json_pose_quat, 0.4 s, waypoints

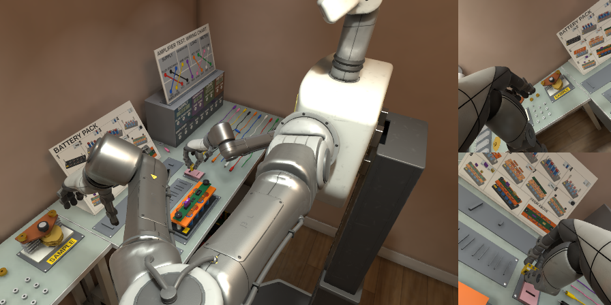R 556 -152 105, 7 0 -100, 100 0 7, 6, tips 17 39 134, 27 61 135, 6 62 135, -11 46 60. L 464 402 423, 0 0 -100, -100 0 0, 104, tips 9 10 133, 25 -112 135, 7 -113 135, -11 -113 131. Base. Camera -19 739 1013, 33 -71 -62, -89 -46 5
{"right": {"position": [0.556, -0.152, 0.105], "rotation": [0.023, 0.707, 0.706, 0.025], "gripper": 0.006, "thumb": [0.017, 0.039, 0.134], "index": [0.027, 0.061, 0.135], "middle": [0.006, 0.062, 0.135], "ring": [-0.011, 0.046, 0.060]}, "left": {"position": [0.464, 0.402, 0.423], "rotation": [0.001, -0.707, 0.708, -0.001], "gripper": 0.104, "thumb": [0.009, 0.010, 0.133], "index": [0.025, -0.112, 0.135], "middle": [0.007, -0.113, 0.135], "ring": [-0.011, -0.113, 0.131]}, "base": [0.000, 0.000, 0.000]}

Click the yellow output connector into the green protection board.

{"right": {"position": [0.490, -0.075, 0.130], "rotation": [0.021, 0.707, 0.707, 0.023], "gripper": 0.000, "thumb": [0.023, 0.083, 0.108], "index": [0.020, 0.037, 0.123], "middle": [0.005, 0.039, 0.122]}}
